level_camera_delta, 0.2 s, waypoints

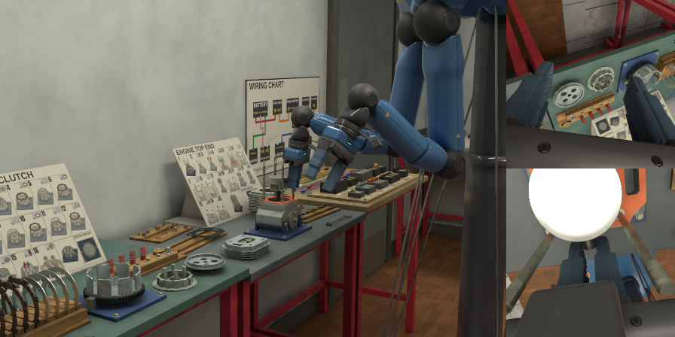R 133 400 2074, -11 99 7, 52 0 86, 13. L 161 282 1516, -47 85 -22, -60 -49 -63, 70. Base. Camera 1349, 0 17 99, 100 0 0

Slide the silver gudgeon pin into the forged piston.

R497500502500500500487 L500500500 B500500500
